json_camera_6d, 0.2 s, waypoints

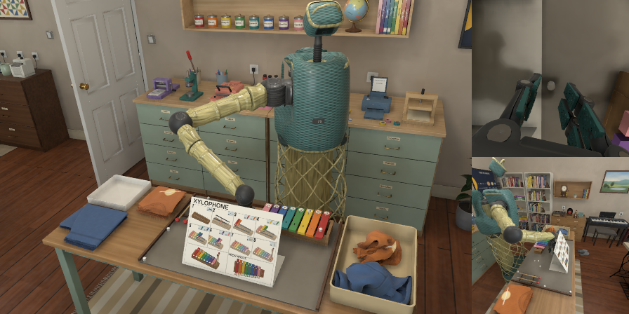R 47 366 1840, 4 88 48, 60 -40 69, 41. Base. Camera 1266, -5 -88 -48
{"arm": {"position": [0.047, 0.366, 1.840], "rotation": [-0.799, -0.257, 0.543, 0.599, -0.403, 0.691], "gripper": 0.041}, "base": [0.000, 0.000, 0.000]}

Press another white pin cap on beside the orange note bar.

{"arm": {"position": [0.048, 0.376, 1.847], "rotation": [-0.800, -0.262, 0.540, 0.599, -0.407, 0.689], "gripper": 0.020}, "base": [0.000, 0.000, 0.000]}
